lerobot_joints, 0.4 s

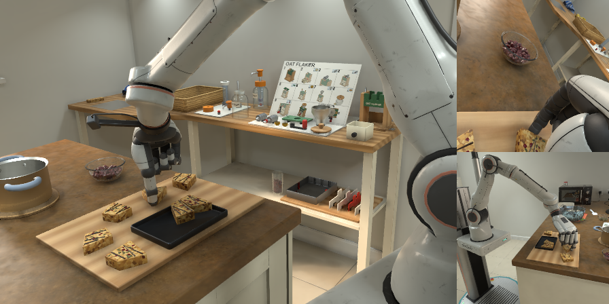R joints -22 22 106 -59 40 73, 671 161 37, 0 1 -100, 92 -40 0, 29, tips 21 31 177, 22 102 178, 9 62 96, -14 58 85, -30 57 77. Torso joints 530. Base. Camera -170 523 430, 78 -54 -32, -58 -81 -5
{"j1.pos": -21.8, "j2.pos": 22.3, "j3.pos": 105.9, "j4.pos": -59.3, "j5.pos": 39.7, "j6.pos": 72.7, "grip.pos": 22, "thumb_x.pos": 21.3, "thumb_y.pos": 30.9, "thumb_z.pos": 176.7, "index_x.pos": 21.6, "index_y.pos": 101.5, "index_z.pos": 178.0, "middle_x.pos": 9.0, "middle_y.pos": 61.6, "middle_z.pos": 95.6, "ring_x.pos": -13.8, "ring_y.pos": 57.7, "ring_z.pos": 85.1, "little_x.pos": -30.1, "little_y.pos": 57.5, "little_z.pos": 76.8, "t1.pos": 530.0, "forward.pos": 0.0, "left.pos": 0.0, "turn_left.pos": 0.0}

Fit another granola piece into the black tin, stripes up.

{"j1.pos": -22.1, "j2.pos": 19.3, "j3.pos": 106.1, "j4.pos": -57.4, "j5.pos": 41.2, "j6.pos": 68.4, "grip.pos": 11, "thumb_x.pos": 21.6, "thumb_y.pos": 38.4, "thumb_z.pos": 175.7, "index_x.pos": 21.7, "index_y.pos": 94.8, "index_z.pos": 176.7, "middle_x.pos": 9.0, "middle_y.pos": 61.6, "middle_z.pos": 90.8, "ring_x.pos": -14.7, "ring_y.pos": 58.9, "ring_z.pos": 80.5, "little_x.pos": -30.3, "little_y.pos": 58.7, "little_z.pos": 73.2, "t1.pos": 530.0, "forward.pos": 0.0, "left.pos": -0.2, "turn_left.pos": 0.0}
